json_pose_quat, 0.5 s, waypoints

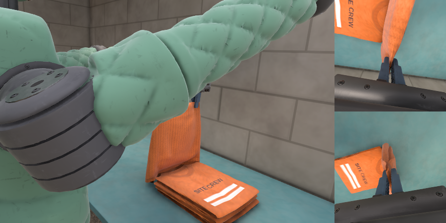R 590 170 1138, 0 9 -100, -1 100 9, 7. L 798 170 1138, 0 9 -100, -1 100 9, 7. Base. Camera -20 -548 1343, 65 72 -22, 75 -66 6
{"right": {"position": [0.590, 0.170, 1.138], "rotation": [0.001, 0.003, -0.999, -0.043], "gripper": 0.007}, "left": {"position": [0.798, 0.170, 1.138], "rotation": [0.002, -0.003, 0.999, 0.044], "gripper": 0.007}, "base": [0.000, 0.000, 0.000]}

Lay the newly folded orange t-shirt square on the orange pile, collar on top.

{"right": {"position": [0.590, 0.016, 1.018], "rotation": [0.002, 0.001, -0.978, -0.208], "gripper": 0.006}, "left": {"position": [0.799, 0.016, 1.018], "rotation": [0.002, -0.001, 0.978, 0.208], "gripper": 0.005}, "base": [0.000, 0.000, -0.001]}
